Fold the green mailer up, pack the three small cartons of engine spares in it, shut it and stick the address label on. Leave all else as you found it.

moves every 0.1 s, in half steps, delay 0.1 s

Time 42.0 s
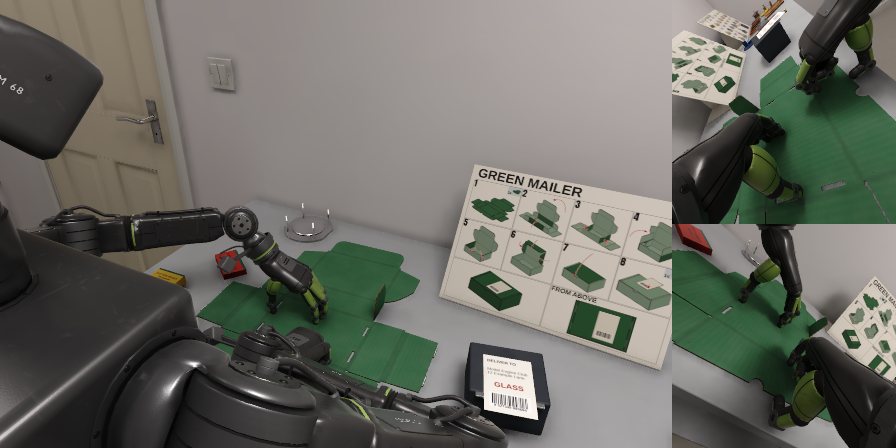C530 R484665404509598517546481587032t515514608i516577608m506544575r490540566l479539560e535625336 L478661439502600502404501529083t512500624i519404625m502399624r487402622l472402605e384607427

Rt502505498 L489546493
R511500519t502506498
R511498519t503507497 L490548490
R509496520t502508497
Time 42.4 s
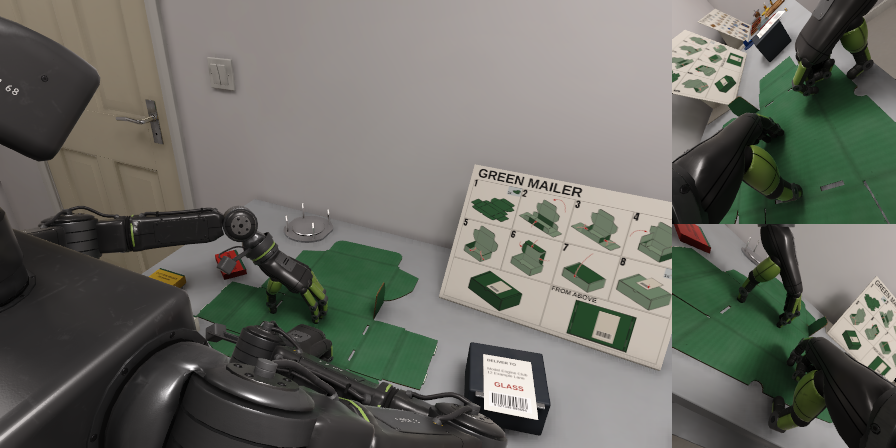C530 R485665405509598516546481587033t515513608i516577608m506544575r490540566l479539560e535625336 L478661439502600502404501528083t511500624i518404625m502399624r487402622l472402605e384607427

R510488522
R511478524t502509496
R508470523504502500500
R508468523t502509495
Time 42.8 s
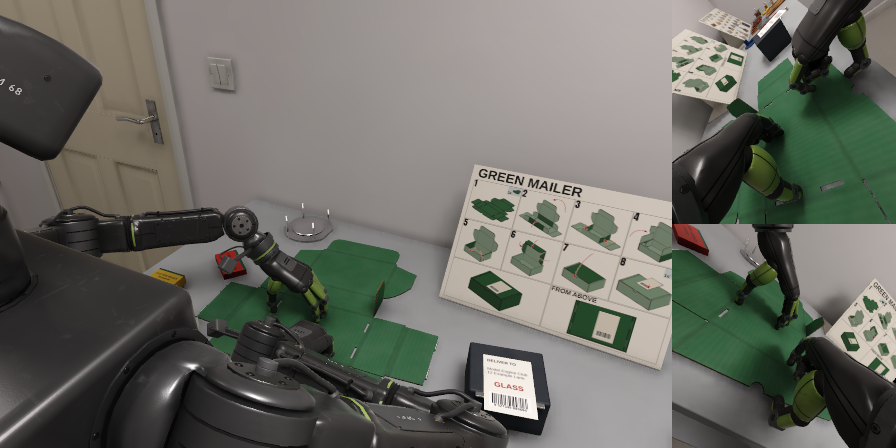C530 R485662406510598517546481587031t516515608i516577608m506544575r490540566l479539560e536624337 L478661440502600502404501528084t511501624i518404625m502400624r487402622l472402605e384607427

R509468525
R510470526t502508494
R502484512t500499500
Rt499494503
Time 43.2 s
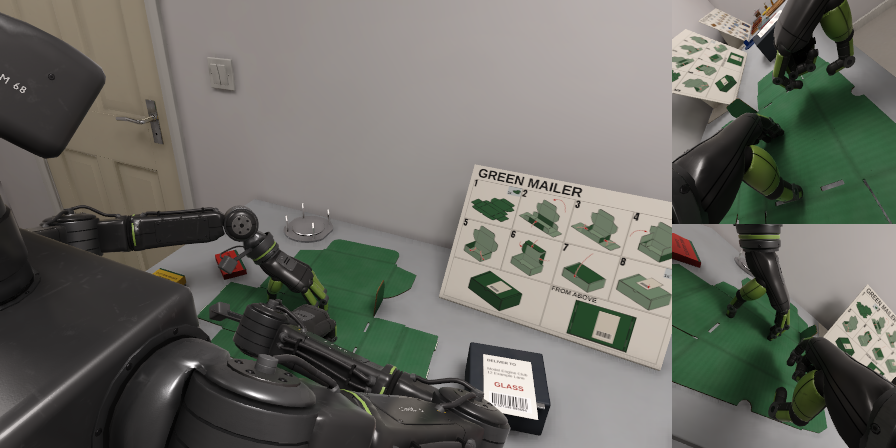C530 R487656410510598518546479586022t518524604i516577608m506544575r490540566l479539560e536622339 L478661440502600502404501528084t512501624i518404625m503400624r487402622l472402605e384607427

Rt498493503
L486546487
hold
L484546484
L482546480498506513500
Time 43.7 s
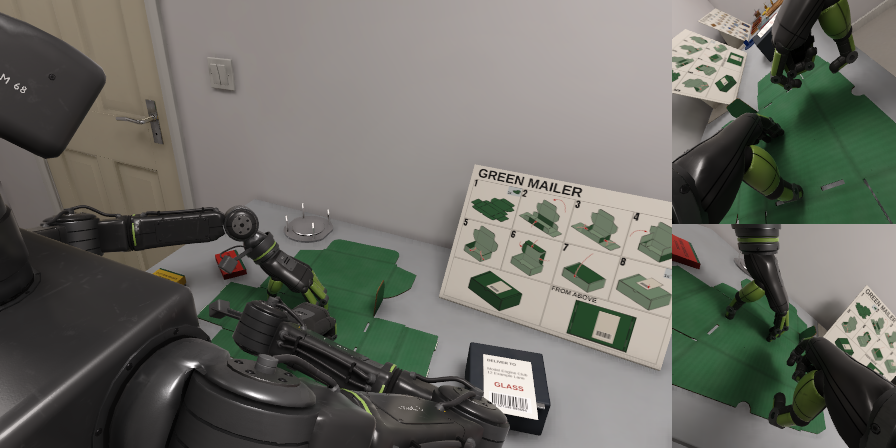C530 R486656410510598518546479586029t516517607i516577608m506544575r490540566l479539560e536622339 L478661440502600502404501528084t512501624i518404625m503400624r487402622l472402605e384607427

L482546476497508511500
L480548472497510511500
L480548472
L480548472497508511500
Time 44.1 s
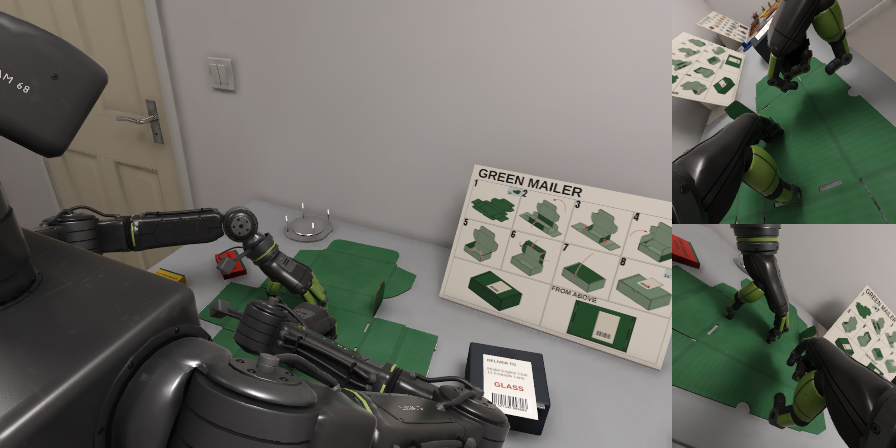C530 R487656410510598518546479586029t516517607i516577608m506544575r490540566l479539560e536622339 L478662438502600503405501531085t509501624i518402625m501399624r487402622l472402605e383607427

L479548475
L481548479496506514500
hold
hold
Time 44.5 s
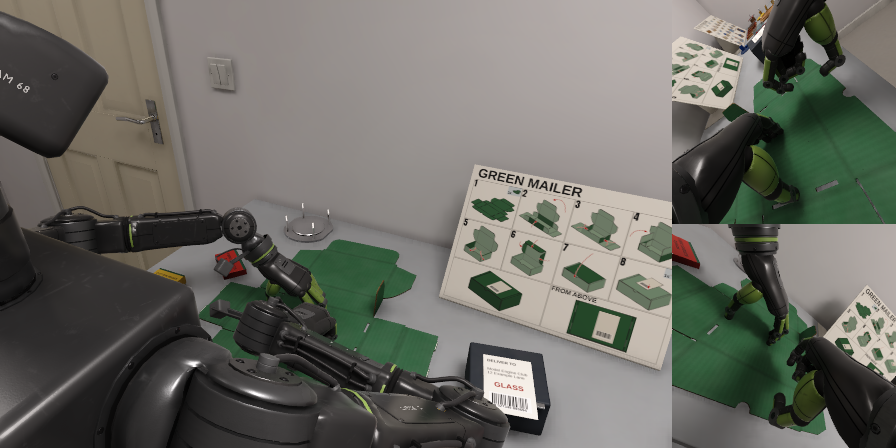C530 R487656410510598518546479586029t516517607i516577608m506544575r490540566l479539560e536622339 L477662437502600503405501532087t507502623i518401624m501399623r487402622l472402605e382607426

R475502496500498500500
R450504494500494500500
R440506492500494500500
R445510492500496500500e465514524
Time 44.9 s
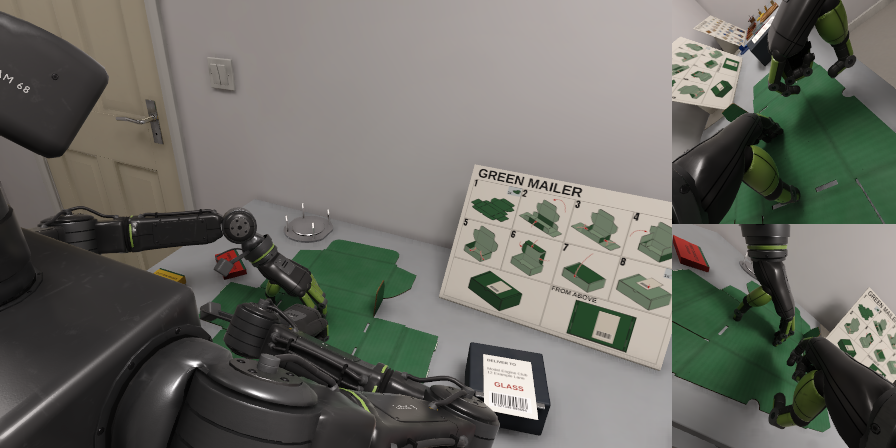C530 R480657409509598518544479587029t516517607i516577608m506544575r490540566l479539560e530625343 L477662437502600503405501532087t507502623i518401624m501399623r487402622l472402605e382607426

R454524496500496500500
R470532501
R484522500
R495508498
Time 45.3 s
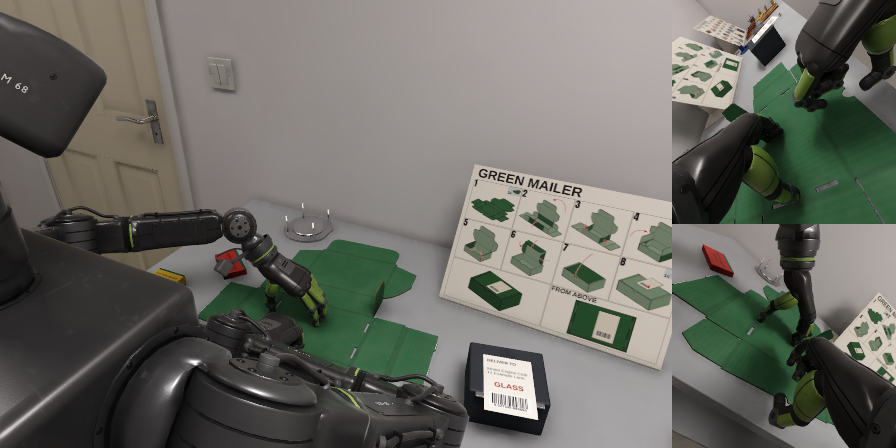C530 R471662408509598518542479588029t516517607i516577608m506544575r490540566l479539560e525628345 L477662437502600503405501532087t507502623i518401624m501399623r487402622l472402605e382607426

hold
hold
hold
R500498500
R499496498
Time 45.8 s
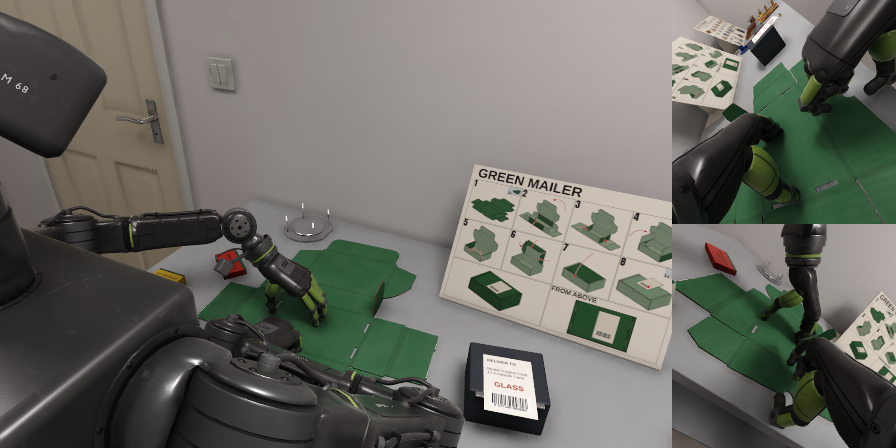C530 R471663408509598519542479588029t516517607i516577608m506544575r490540566l479539560e525628345 L477662437502600503405501532087t507502623i518401624m501399623r487402622l472402605e382607426

hold
hold
hold
R500502500
R500506500
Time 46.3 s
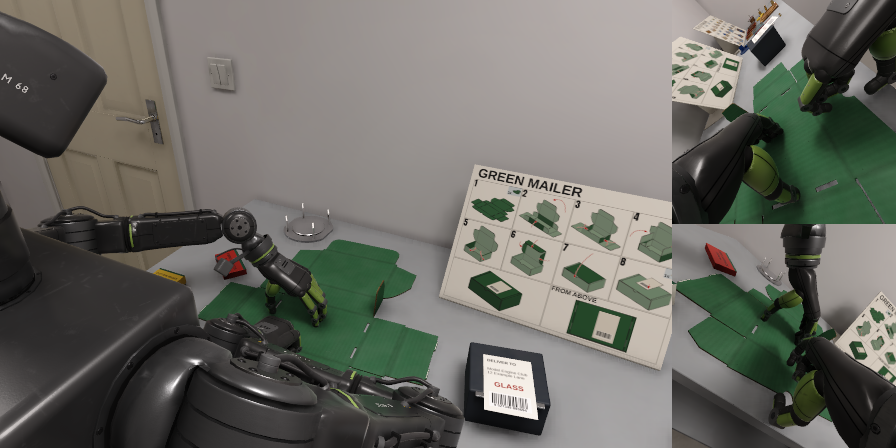C530 R471662408509598519542479588029t516517607i516577608m506544575r490540566l479539560e525628345 L477662437502600503405501532087t507502623i518401624m501399623r487402622l472402605e382607426

R501510502
R503510501
R502510499
R499510498
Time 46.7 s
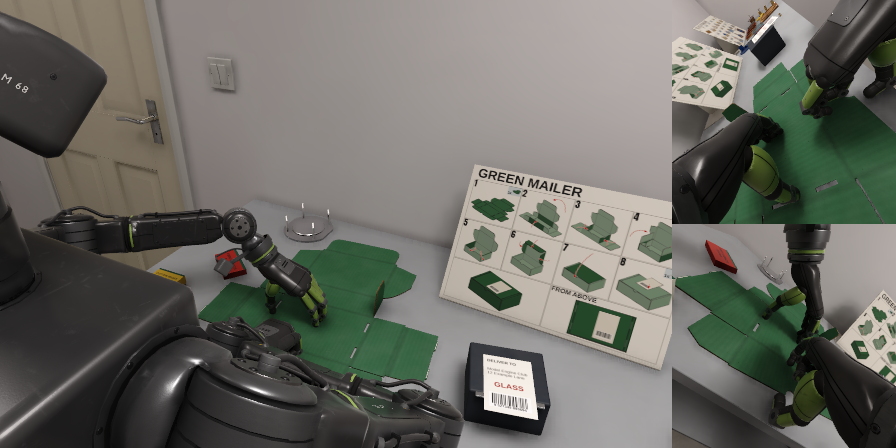C530 R471664409509598519542479588029t516517607i516577608m506544575r490540566l479539560e525629344 L477662437502600503405501532087t507502623i518401624m501399623r487402622l472402605e382607426

R499510498
R502498499
R502498499
hold
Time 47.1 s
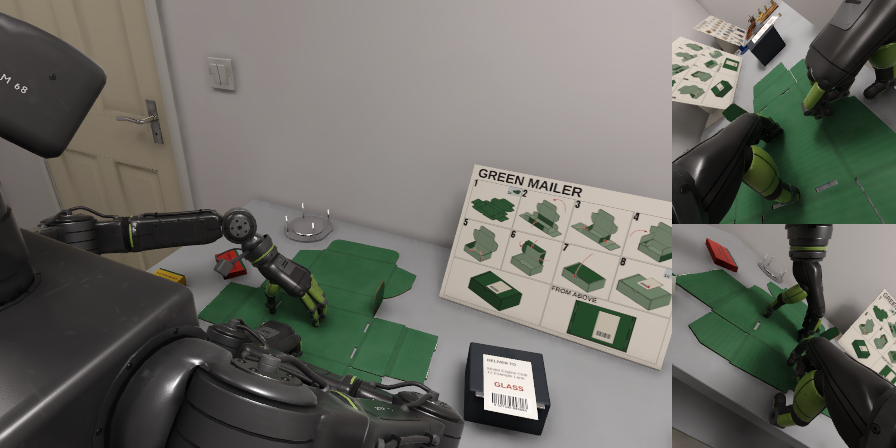C530 R471665409509598518542479588029t516517607i516577608m506544575r490540566l479539560e525629344 L477662437502600503405501532087t507502623i518401624m501399623r487402622l472402605e382607426

hold
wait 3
R502500503
R504500507t501500500
R505498509
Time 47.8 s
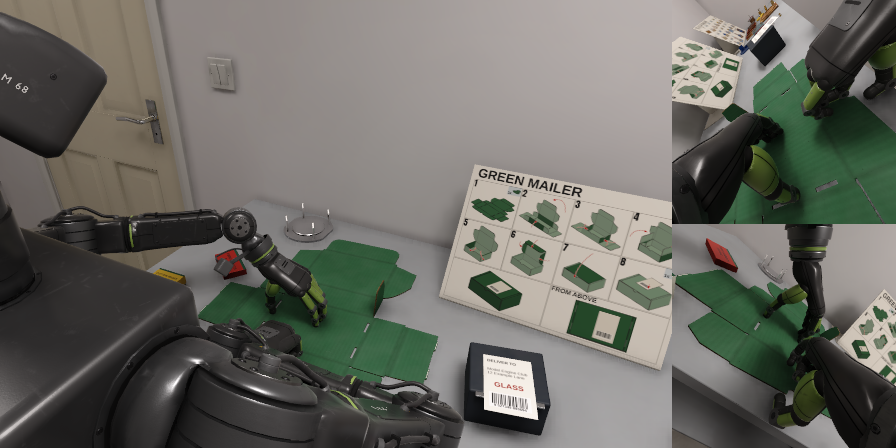C530 R471665409509598519542479588029t516517607i516577608m506544575r490540566l479539560e525629344 L477662437502600503405501532087t507502623i518401624m501399623r487402622l472402605e382607426

R503498510
R503500510
R505500509
R501500497t500501500
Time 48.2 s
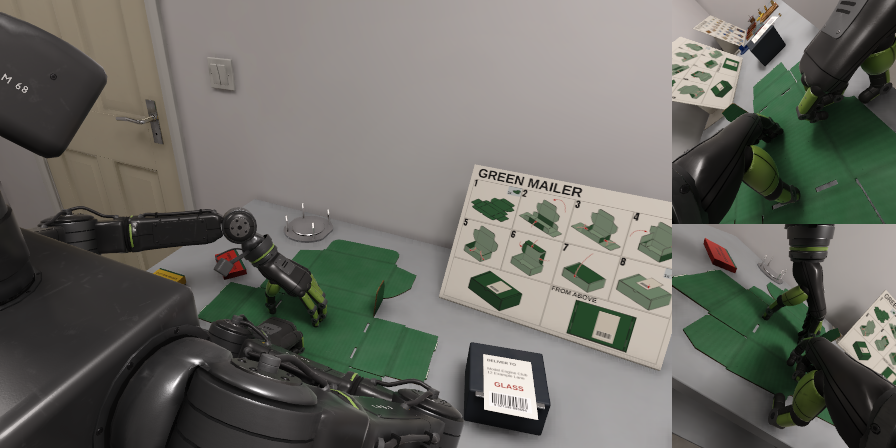C530 R471665411509598518542480588030t516516607i516577608m506544575r490540566l479539560e525629344 L477662437502600503405501532087t507502623i518401624m501399623r487402622l472402605e382607426

hold
hold
hold
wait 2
R503500505
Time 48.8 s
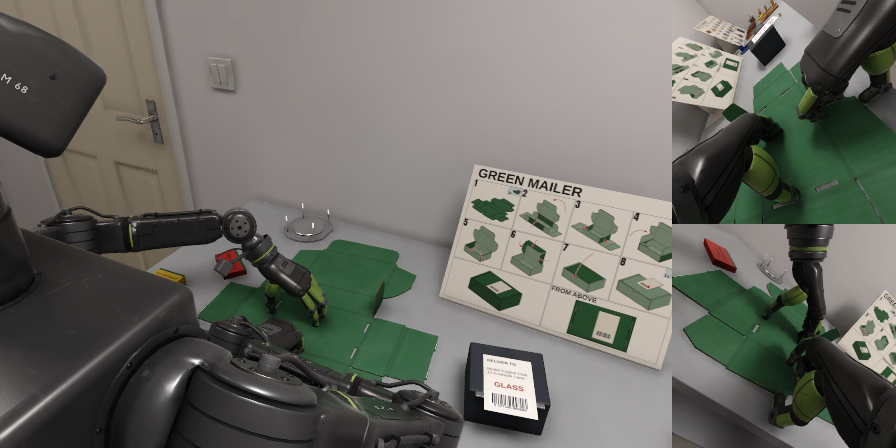C530 R471665410509598519542479588029t516517607i516577608m506544575r490540566l479539560e525629344 L477662437502600503405501532087t507502623i518401624m501399623r487402622l472402605e382607426

R507500517
R511500524
R513500527t500502499
R515502526t500504498 L484548484
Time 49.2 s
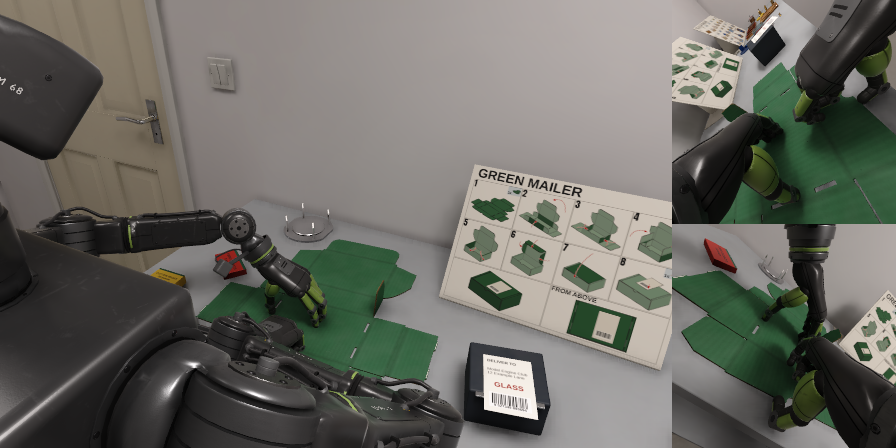C530 R472665412508598517542481589033t515512608i516577608m506544575r490540566l479539560e525628345 L477662437502600503405501532088t507502623i518400624m500398623r487402622l472402605e382607426

R512500521t501506498 L485550486
R513500518t501508497 L485552486
R511498519t501509497
R512494521t501510496
R513484523t501510495
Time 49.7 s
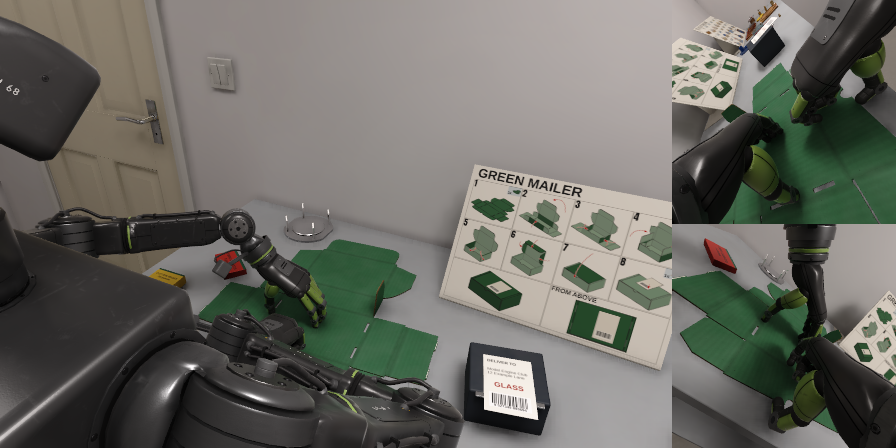C530 R472664412508598517542481589034t516512609i516577608m506544575r490540566l479539560e525628345 L477662437503600503405501532088t506502623i518400624m501398623r487402622l472402605e382608426

R514476524t501511494
R513470527t501512493
R513468527t500512493
R515468526t499512492
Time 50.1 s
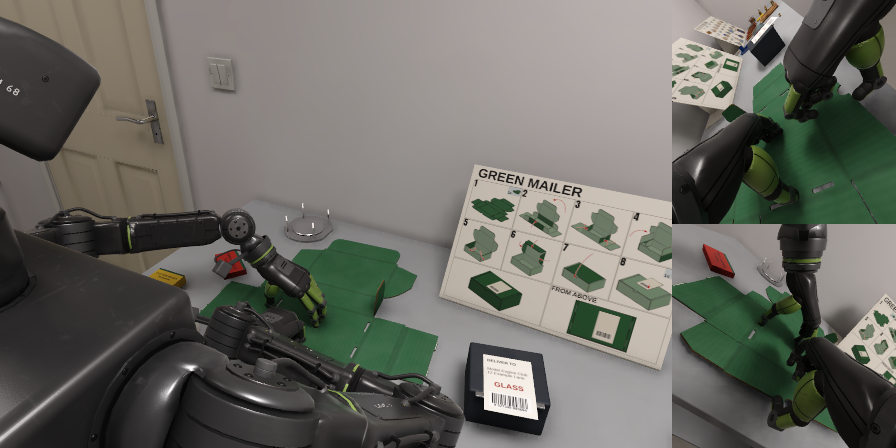C530 R472659413508598517541481589031t517515608i516577608m506544575r490540566l479539560e525627346 L477662437503600503405502532088t505502623i517400624m501398623r487402622l472402605e382608426

R515474526
R514488524t499509494
Rt499504496
R510508513502502499500t499500498
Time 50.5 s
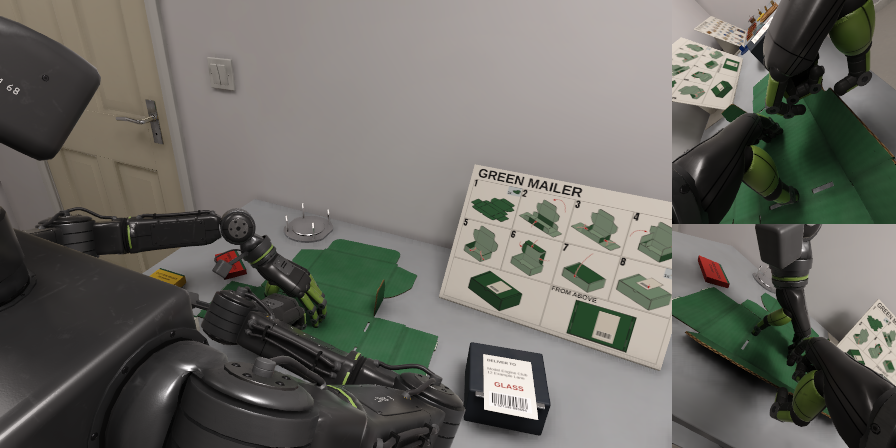C530 R473655415508598519542480589021t516525603i516577608m506544575r490540566l479539560e526625348 L477662437503600503405502532088t506502623i517400624m501398623r487402622l472402605e382608426

R510510510t500498500
Rt500495501
R510512501t500495501
R507514480499504498500t500494502
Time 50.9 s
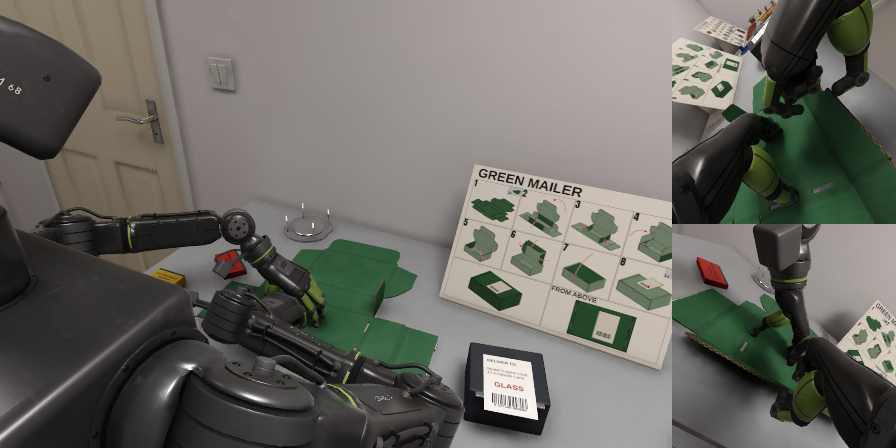C530 R473654415508598519542479588022t516524603i516577608m506544575r490540566l479539560e525625348 L477662437503600503405502532088t506502623i517400624m501398623r487402622l472402605e382608426

R514520464t499494501
R529528463t500495502
R544534468e541498454
R551538473e544492452 L484550484
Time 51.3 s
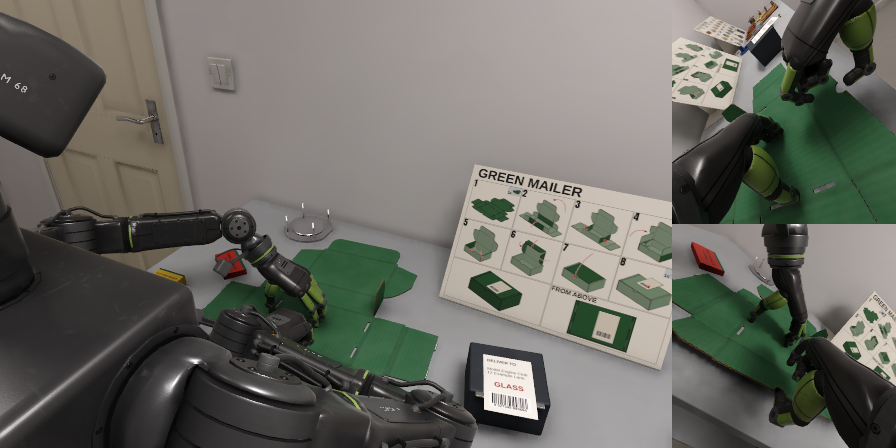C530 R479661407510598519543479588028t516517606i516577608m506544575r490540566l479539560e531627340 L477662437503600503405501532088t507503623i518401624m501398623r487402622l472402605e382607426

R551534485
R544520505
R534498520
R522474527
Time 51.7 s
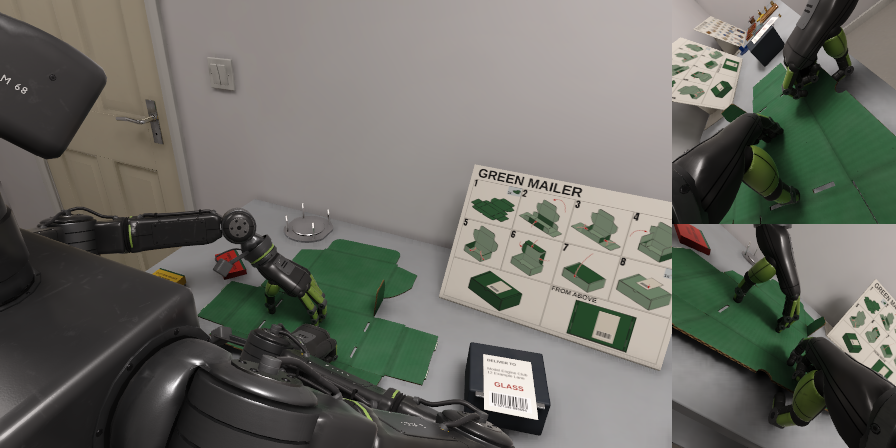C530 R488665407510598519543479588029t516517607i516577608m506544575r490540566l479539560e537625333 L477662437503600503405501532088t507503623i518401624m501399623r487402622l472402605e382607426

R514458529
R516454532
R521460537e510472522
R530470541
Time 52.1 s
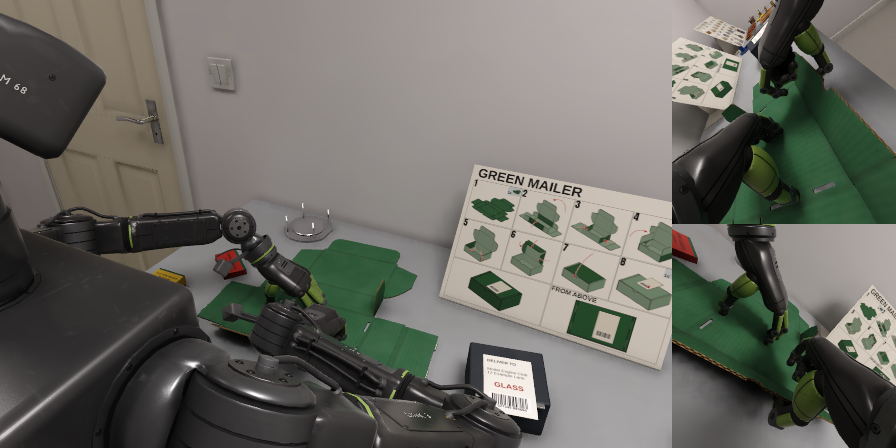C530 R492657413509598518543479588030t517515607i516577608m506544575r490540566l479539560e539620337 L477662437503600503405501532088t507503623i518401624m501399623r487402622l472402605e382607426

R539480545t499502499
R544490544t498503499
R545500543t497503499
R544512542t497503498
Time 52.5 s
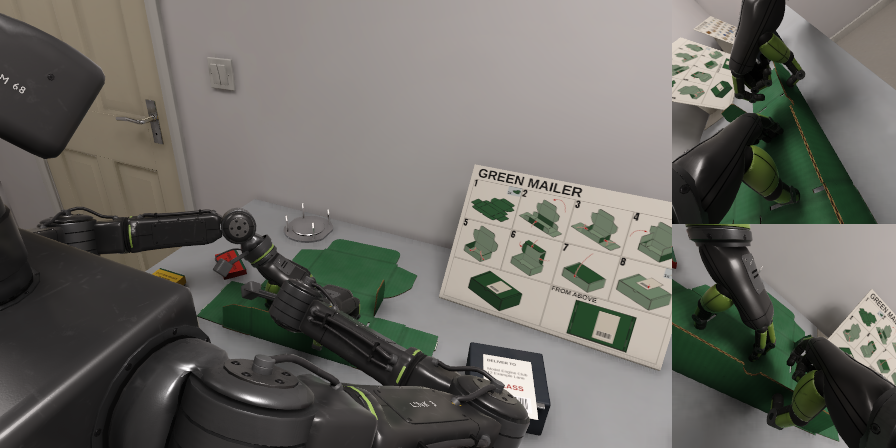C530 R498654421509598519543479588030t518515607i516577608m506544575r490540566l479539560e540617339 L477662437503600503405501532088t507503623i518401624m501399623r487402622l472402605e382607426

R529510527t496497507i499509511
R497486495t496490516i499510517
R477464467499496498500t495489517e509488500
R481462458496486498500t493495510e521478488
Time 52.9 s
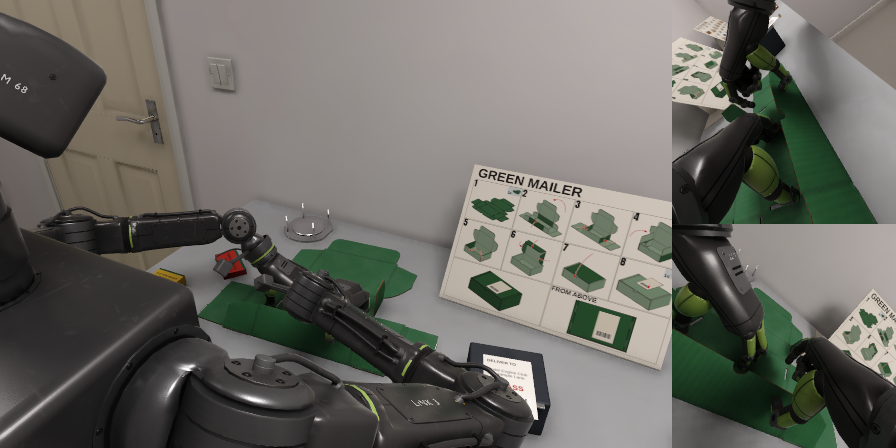C530 R500652422509598518542479588044t513507621i515588623m506544575r490540566l479539560e542615339 L477662437503600503405501532088t507503623i518401624m501399623r487402622l472402605e382607426

R500470456494472497500t499502503i500502502e537470468
R521478451491456496500t503505500e553456440
R534486446487446494500t505502500e561446422
R539488443487442494500t505498499e556438416
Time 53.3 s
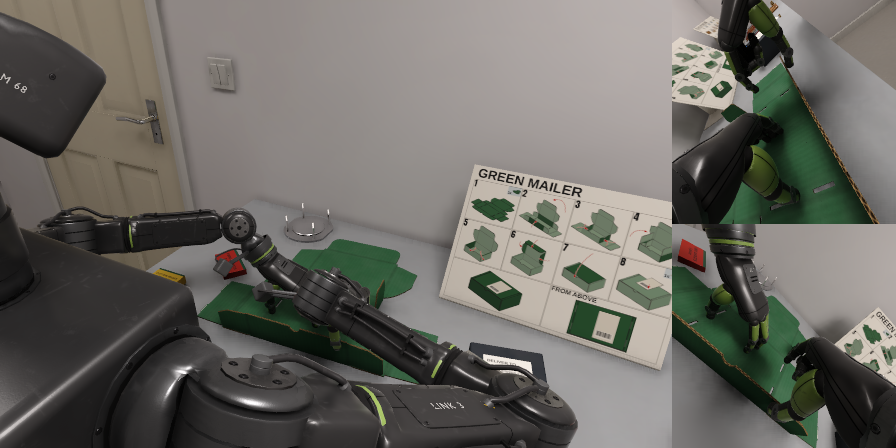C530 R503647412509599514514484598043t514509624i515590625m506544575r490540566l479539560e552606328 L477662437503600503405502533088t507503623i518401624m501399623r487402622l472402605e382607426

R538490442485440495500t503496500
R537488444484438493500t501496500
R537490444484440493500t499497501
R537490444485440495500
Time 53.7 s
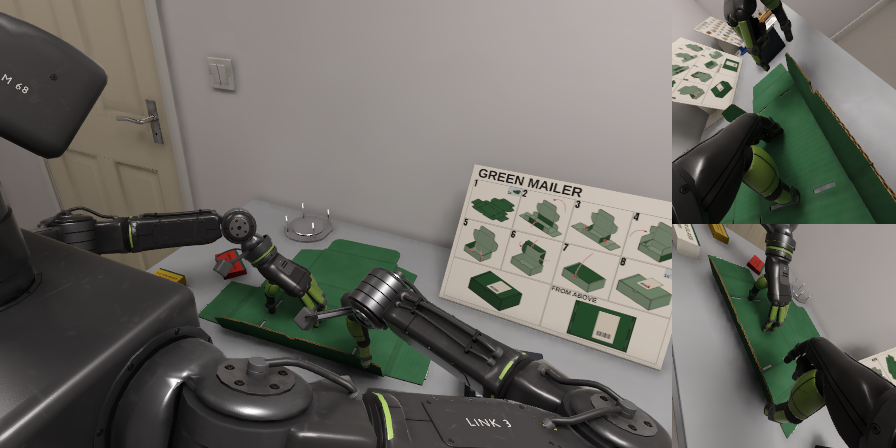C530 R512645399510599507469496595048t516504624i515590625m506544575r490540566l479539560e560593311 L477662437503600503405502532088t507503623i518401624m501399623r487402622l472402605e382607426

R536490445485440495500
R537488447485440495500
R530490455488448495500
R514494476495472498500
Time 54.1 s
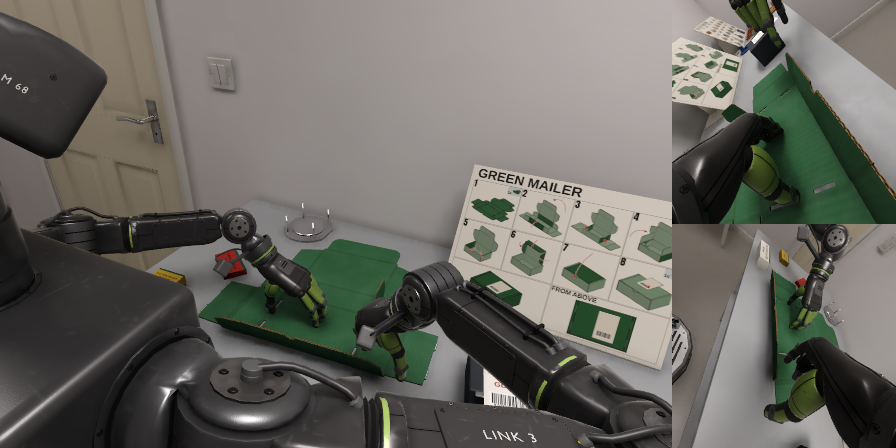C530 R519642388512599503433506574049t515503625i515590625m506544575r490540566l479539560e561586302 L477662437503600503405502532088t507503623i518401624m501399623r487402622l472402605e382607426

hold
R500500500
hold
R499512498502500495500
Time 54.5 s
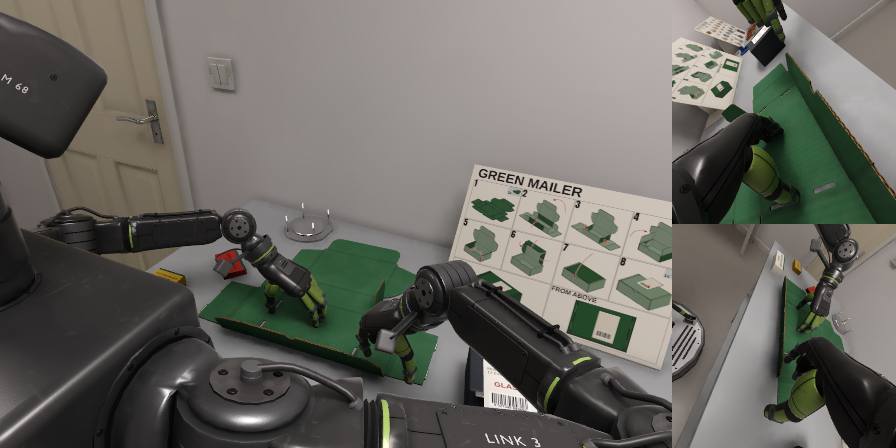C530 R520642387512599503431507572049t515503625i515590625m506544575r490540566l479539560e561586302 L477662437503600503405502532088t507503623i518401624m501399623r487402622l472402605e382607426

R495544496510502485500
R493570495518502478500
R492576498521502476500
R498560508520504482500
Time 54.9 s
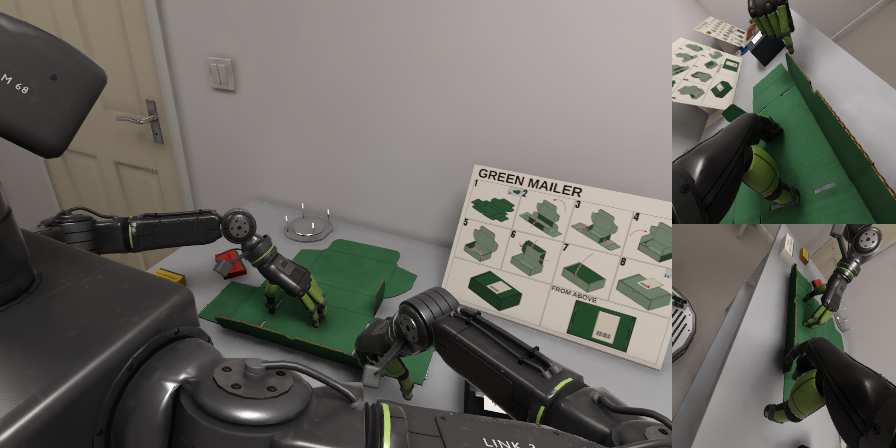C530 R520655387526596513433509574049t515503625i515590625m506544575r490540566l479539560e560591300 L477662437503600503405502532088t507503623i518401624m501399623r487402622l472402605e382607426

R514528529512508493500
R522502547505516504500
R509490557498526513500e499506542
R490488556493534520500
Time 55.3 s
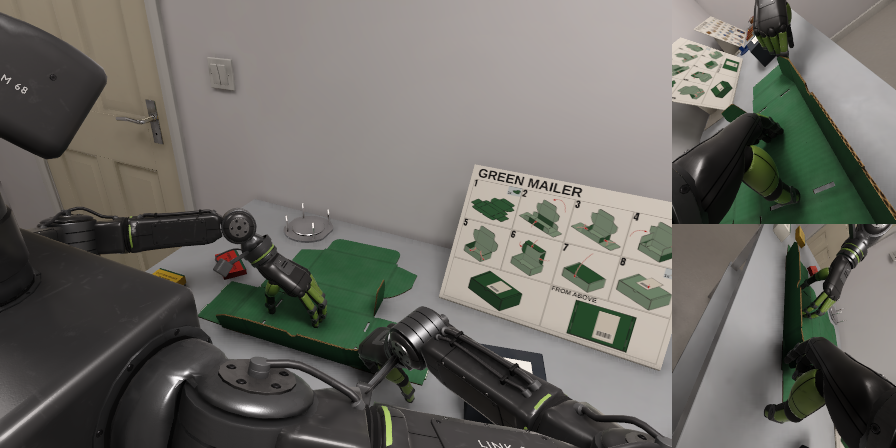C530 R522658395526596513442504582048t515503625i515589625m506544575r490540566l479539560e560594306 L477662437503600503405502532088t507503623i518401624m501399623r487402622l472402605e382607426

R475486549489540525500i500501500
R463486540489544525500t500503497i500496493
R456488527490548522500t500505492i500496492
R452490516490552519500i500497492
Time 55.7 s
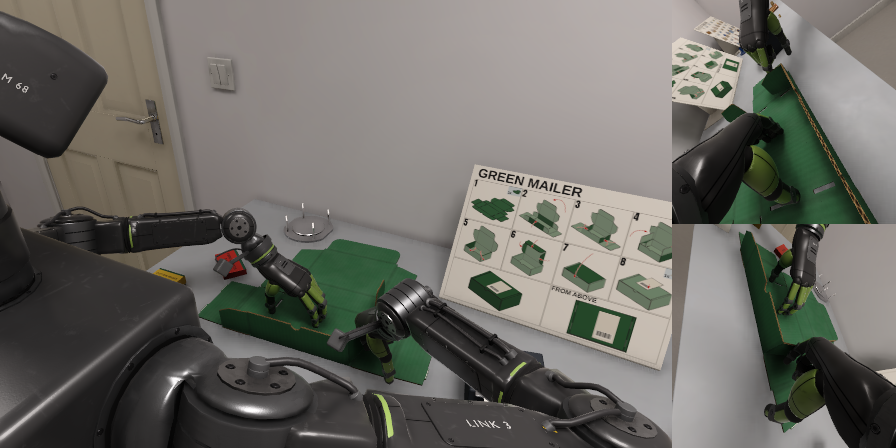C530 R515655403510599500471503596042t515507622i515584620m506544575r490540566l479539560e558598316 L477662437503600503405502532088t507503623i518401624m501399623r487402622l472402605e382607426

R448492509488554516500t500502493i500498492
R447496505490554510500t500505491i500497493
R447498500495550503500t500506491i500496492
R455502498498540501500t500506492i501496494e476522543
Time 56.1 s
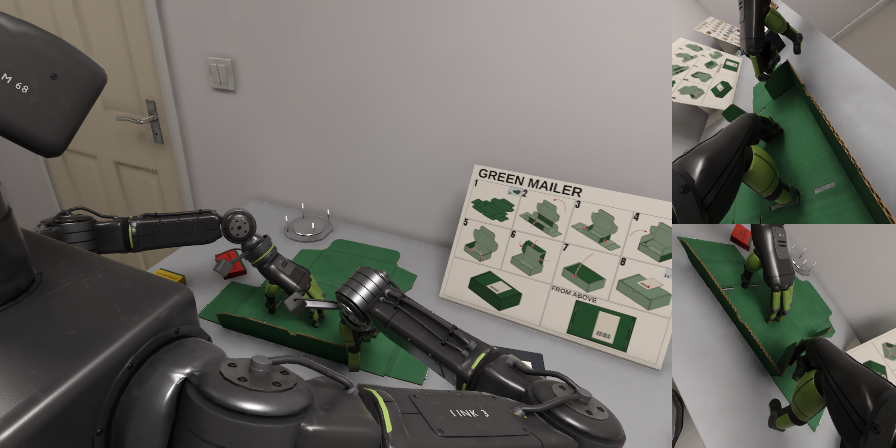C530 R503654404500600492510508599034t516513611i515580611m506544575r490540566l479539560e553605326 L477662437503600503405502532088t507503623i518401624m501399623r487402622l472402605e382607426

R471502502500520500500t501505496i501496497
R487500505t501505498i501496499
R493502504t501504499i501495500
R494502506t501505499i501495500
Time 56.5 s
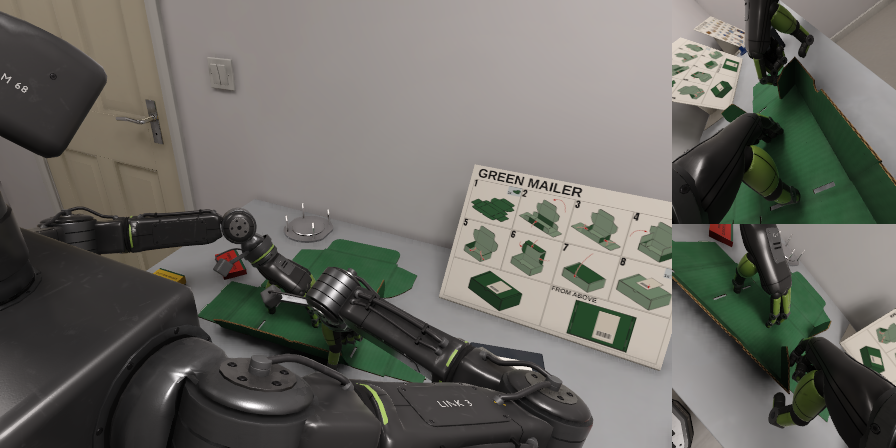C530 R499655405499600492519508598026t516519607i516575608m506544575r490540566l479539560e551606331 L477662437503600503405502533088t507503623i518401624m501399623r487402622l472402605e382607426

R492502507i500495500
R492500507t500503500i500495500
R492500507t499497500i500495500
R492500507t499499500i500499499m500500499
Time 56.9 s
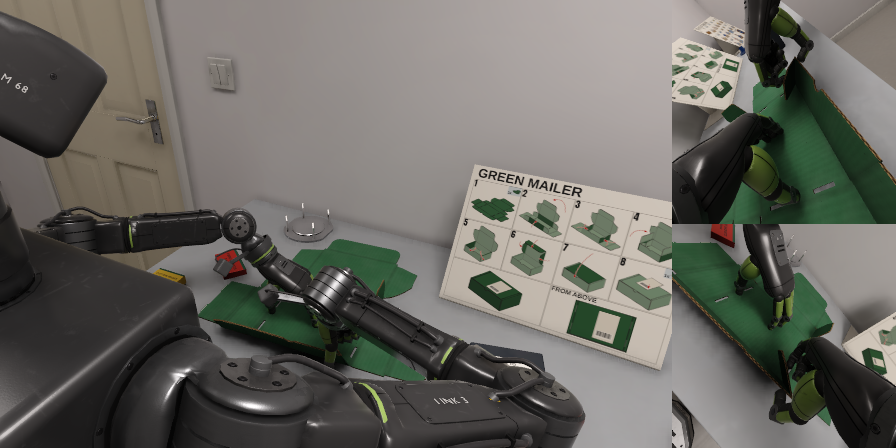C530 R498655406499600492519508598021t516521606i517569608m506544575r490540566l479539560e549607332 L477662437503600503405502532088t507503623i518401624m501399623r487402622l472402605e382607426

R492500507t500502499i500498498m500500497r500500498l500500498
R492500507i500499499r500500497
R493502508t501502500m500500497l501500497
R493502508t500502500i500497500m500500497r500500497
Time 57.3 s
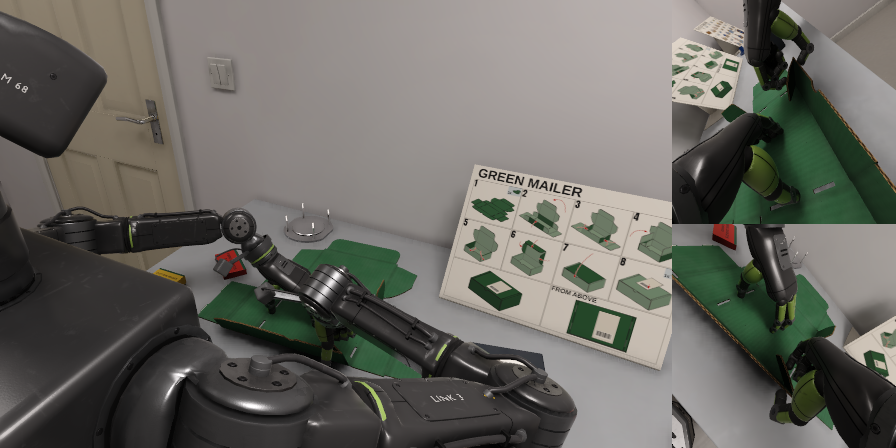C530 R497655408499600492519508598019t516522606i517568607m506544572r490540564l478540558e549607334 L477662437503600503405502533088t507503623i518401624m501399623r487402622l472402605e382607426

R492500507t500502500m500500497r500500497l501500498
R493500504i500497500m500500497l500500498
Rt500503500i500497500m500500497r500501498l500500498
Rl500501498
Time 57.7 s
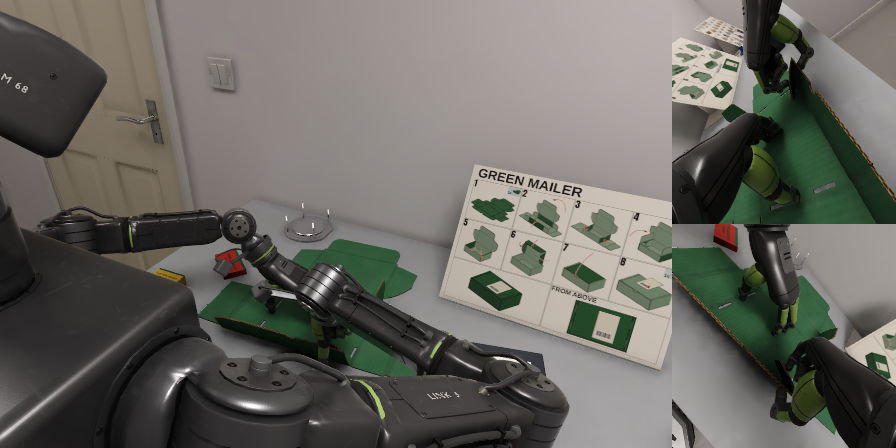C530 R495656409499600492519508598016t516524606i518565607m506544568r490540560l479540555e547608336 L477662437503600503405502532088t507503623i518401624m501399623r487402622l472402605e382607426

Rt501503500
Rt501503499i500498499r499501499
Ri501497500
hold
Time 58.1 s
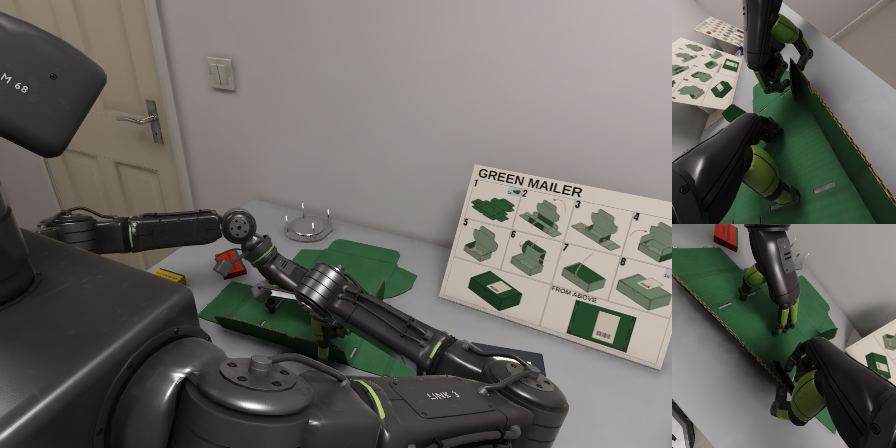C530 R495656409499600492519508598013t517526606i518564607m506544567r490541559l479541554e547608336 L477662437503600503405502532088t507503623i518401624m501399623r487402622l472402605e382607426

Rt500502500
Rt500502500i500498500
Rt500502500
Rt500502499i500497499
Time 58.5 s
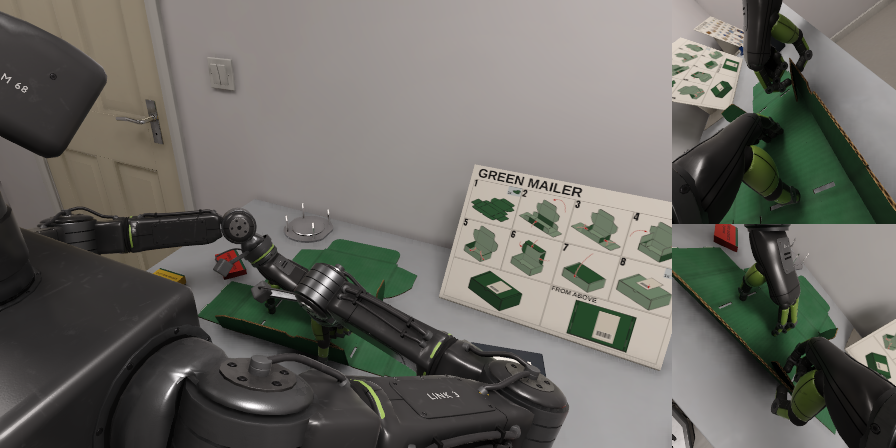C530 R495656409499600492519508598010t517528606i518562607m506544567r490542559l479541554e547608336 L477662437503600503405502532088t507503623i518401624m501399623r487402622l472402605e382607426

Rt500502499
Ri500497499
Rt500502500
R500498500t500501500i500499500
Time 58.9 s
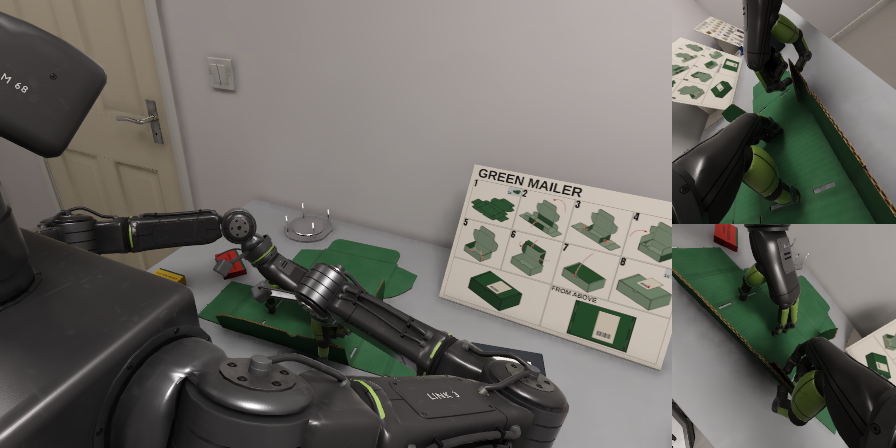C530 R495656409499600492519508598007t517530605i518560607m506544567r490542559l479541554e547608336 L477662437503600503405502532088t507503623i518401624m501399623r487402622l472402605e382607426

R498496497t500499500i500501500
R496492493t500497500i500503500
R496492493t500495501i500505500
R499482494 L482526485
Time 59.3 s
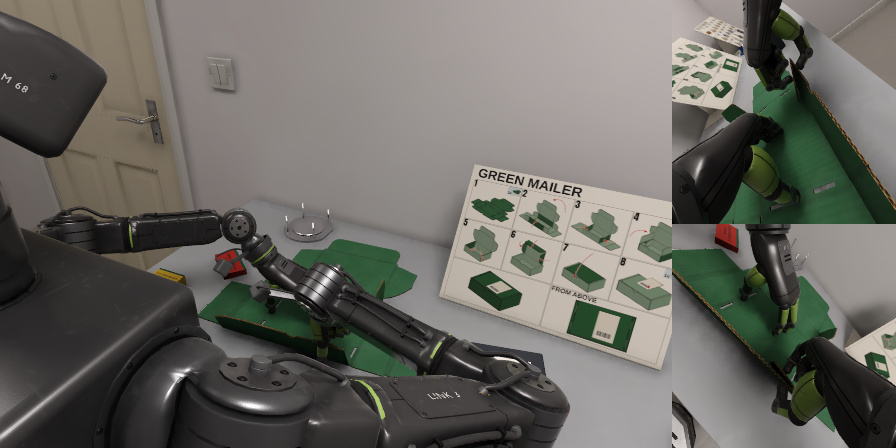C530 R495655408499600492519508598011t517528606i518563607m506544567r490542559l479541554e548608335 L477662437503600503405502533088t507503623i518401624m501399623r487402622l472402605e382607426

R499464494t500498500 L480484489
R497448495 L478440498499502510500
R495440496t500502499 L481402515499498503500t501501500i501500500m501505501
R495450496t500501500i499502500m500500503r500500502l500500502 L463404537497492499500t501501500
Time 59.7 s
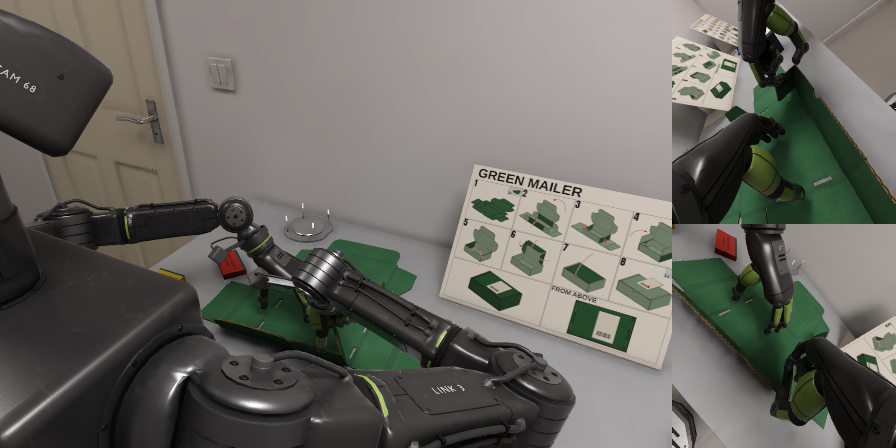C530 R495645407499600492519508598014t517526606i518565607m506544567r490542559l479541554e549604337 L473651438498600501406498533085t514502624i521404625m504401625r488402622l472402605e379602428

R498476497m500500505r500499505 L437430568494486494500m500502500
Rm500500506 L419454588492482491500e442476499
Rr500499504l500500502 L414462595493480488500
R498498505500494500500t499489502i498512501m500500503r500500502 L443488585495484491500t500487500i500513500m500512500r500512500l501506503
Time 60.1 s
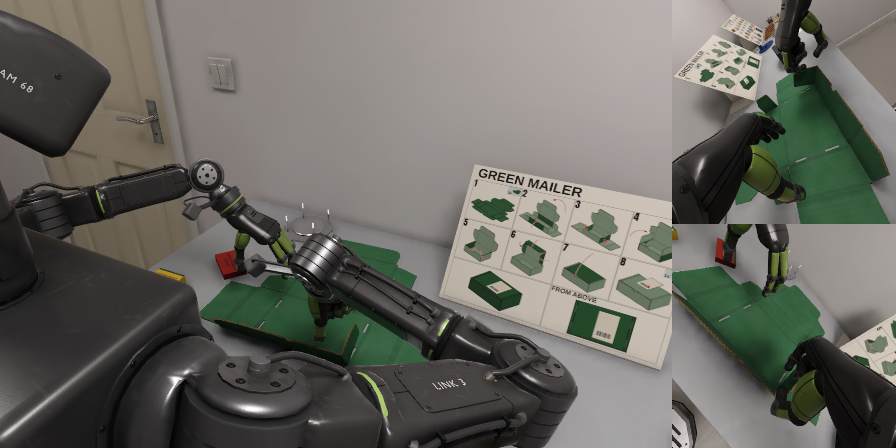C530 R494642407499600492519508598014t517527606i517567607m506544572r490540564l478541556e549603337 L458639456505600497402506520085t515503624i521403625m504403625r488402622l472402605e367596428

R499494514500484500500t498484510i497520515r500500502l500500502 L492540562
R502494520501476502500t499481516i498520517 L529574548t500488500i500513500m500512500r500512500l501507503
R503496521503474501500t500485515i500511513e505486502 L542584545t500489500i500506500m500511500r500511500l500511502
R502496520503474501500t502490509i501505505 L533566534t500490500i500506500m500503500r500507500l500511501
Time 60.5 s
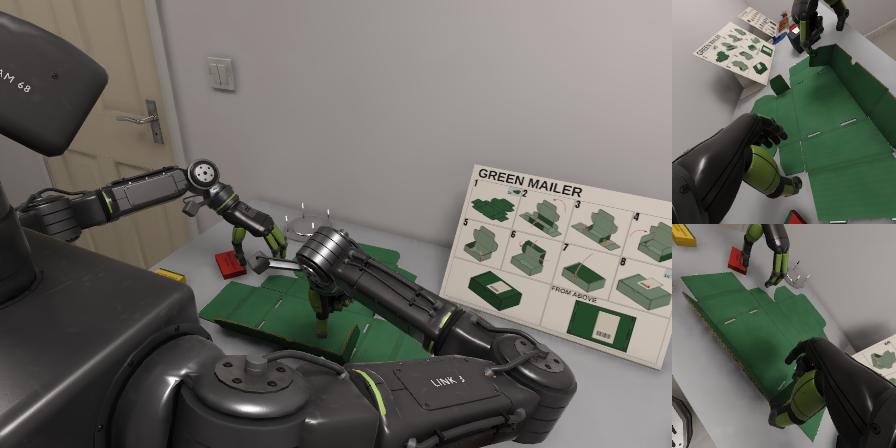C530 R494641411500600492506508600042t516509619i514588623m506544574r490540566l478541558e549602338 L459649467507600495402507517059t515491624i521417625m504416625r488415622l473409608e373600428

R497494520501472502500t500496503l501499501 L514532513t500497500i500505500m500504500r500504500l500504500
R496492521501472502500 Lt500498500i500504500m500503500r500502500l500503500
R496492521503474501500 L498498497502500499500t501488498i500507499m500506499r500502500l500503500
R498494522503474501500t499499500l500499501 Lt500499500i500501500m500502500
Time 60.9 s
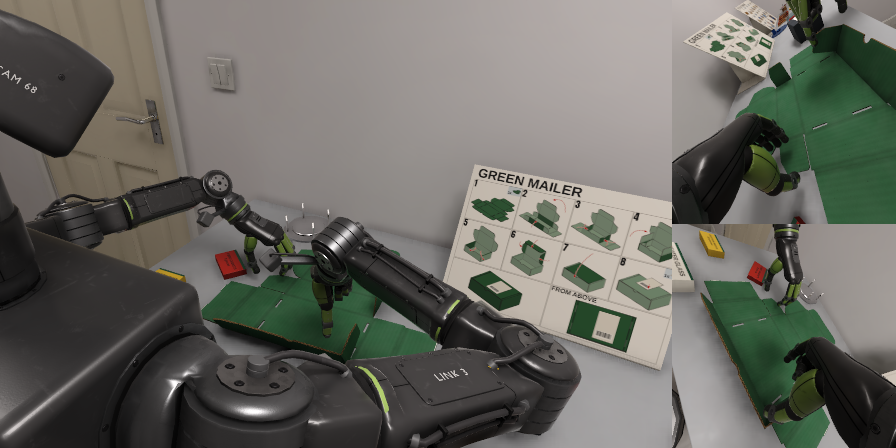C530 R494640416501600493482507598050t516503625i515591626m506544574r490540566l479540559e550599339 L462655471507600496402507517044t515482624i521423625m504423625r488422622l473419609e382603428

R501494522501474502500 Lt501489498i500506499m500503499
R499494523501474502500 Lt499506501i500498501m500499501
R498494522503474501500
R498494524502470499500
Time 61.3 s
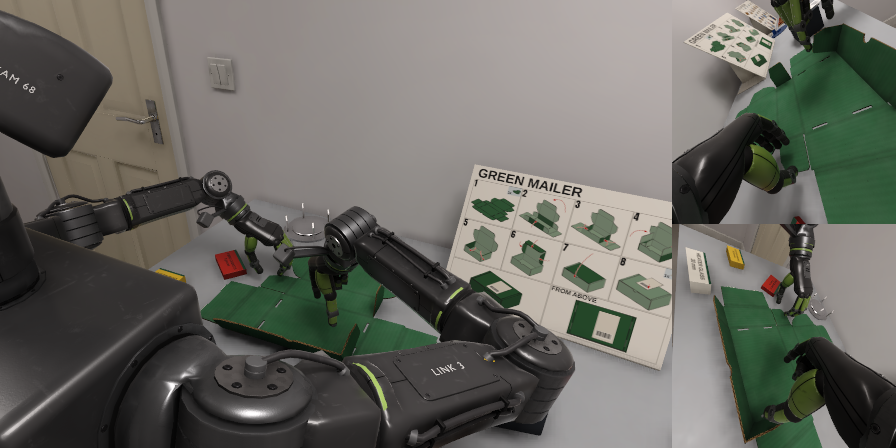C530 R494640421501600494465506594051t515502625i515591626m506544574r490540566l478539560e549598341 L462656471507600496402507517038t515478624i521426625m504424625r488423622l473421609e382603428

R498494529500464500500 Lt500503500
R497504536501454502500
R499522542504446502500
R497544536504456502500
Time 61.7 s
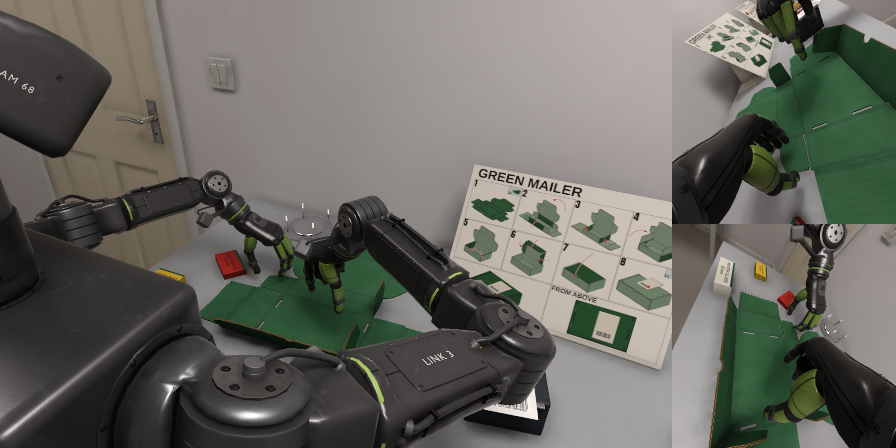C530 R494640429503600495439506579051t515502625i515591626m506544574r490540566l478539560e546597346 L462655471507600496402507517045t515483624i521424626m504423626r488423622l473421609e382603428

R499564519503476501500
R501574502
R502574495e487530498 L500496496
R500556496
